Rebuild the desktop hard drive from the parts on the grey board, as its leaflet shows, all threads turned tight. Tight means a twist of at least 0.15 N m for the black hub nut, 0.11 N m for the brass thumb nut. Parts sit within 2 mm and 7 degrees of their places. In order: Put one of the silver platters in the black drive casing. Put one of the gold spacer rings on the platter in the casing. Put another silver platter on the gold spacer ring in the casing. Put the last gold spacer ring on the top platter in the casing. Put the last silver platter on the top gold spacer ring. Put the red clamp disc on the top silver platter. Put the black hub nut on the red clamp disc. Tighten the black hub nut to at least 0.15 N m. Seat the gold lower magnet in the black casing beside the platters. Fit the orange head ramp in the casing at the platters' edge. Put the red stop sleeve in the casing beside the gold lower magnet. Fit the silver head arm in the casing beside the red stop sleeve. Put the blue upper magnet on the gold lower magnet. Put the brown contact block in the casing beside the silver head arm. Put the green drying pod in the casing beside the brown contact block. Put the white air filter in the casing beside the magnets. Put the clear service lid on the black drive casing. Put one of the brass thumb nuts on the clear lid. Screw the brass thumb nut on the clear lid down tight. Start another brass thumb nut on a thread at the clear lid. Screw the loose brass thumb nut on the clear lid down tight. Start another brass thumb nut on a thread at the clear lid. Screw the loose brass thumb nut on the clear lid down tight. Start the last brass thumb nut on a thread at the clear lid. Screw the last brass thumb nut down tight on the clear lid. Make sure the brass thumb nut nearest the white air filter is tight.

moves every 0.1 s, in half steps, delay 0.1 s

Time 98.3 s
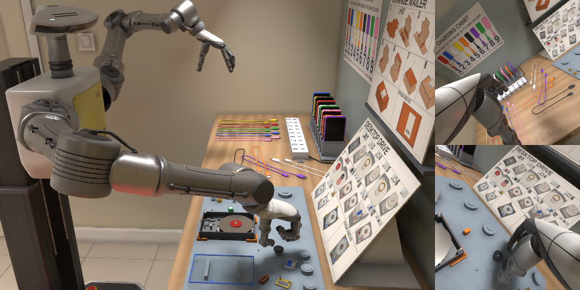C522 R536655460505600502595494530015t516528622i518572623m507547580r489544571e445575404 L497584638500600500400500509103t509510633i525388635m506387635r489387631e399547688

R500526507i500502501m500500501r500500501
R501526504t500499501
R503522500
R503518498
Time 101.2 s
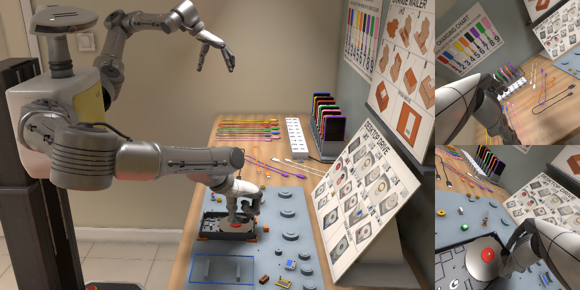C522 R514654485506600503589494546007t517535623i519567624m507549569r489546561e445573404 L497584638500600500400500509103t509510633i525388635m506387635r489387631e399547688

R482520519t502514495
R494514505t502514495r500500499
Rt502514495
hold
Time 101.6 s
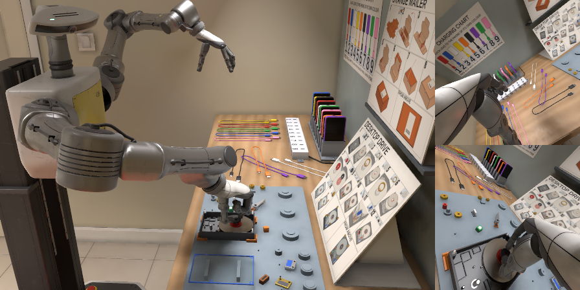C522 R510657489505600503587494549007t517535623i519567624m507549568r489546560e447574405 L497584638500600500400500509103t509510633i525388635m506387635r489387631e399547688

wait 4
R503506498500498500500
R502508496
R502510496
R502510496
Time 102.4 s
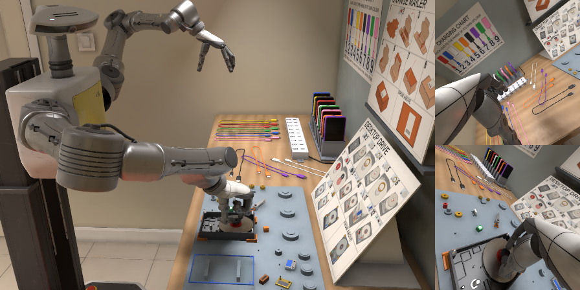C522 R510657489505600503587494549007t517535623i519567624m507549568r489546560e447574405 L497584638500600500400500509103t509510633i525388635m506387635r489387631e399547688

R502508499
R503506500500500500500t501513495i500496499
R507504502t501511496
Rt501511496
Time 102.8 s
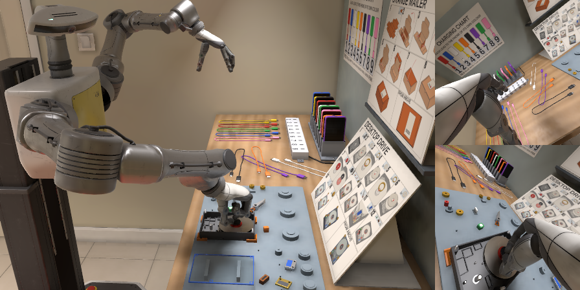C522 R510658489505600503587494549000t518539622i521554618m507549568r489546560e447574405 L496584638500600500400500509103t509510633i525388635m506387635r489387631e399547688

Rt501511496
Rt501511496
Rt501511496
R503504498t501511496
Rt501511496
Rt501513496i500498500
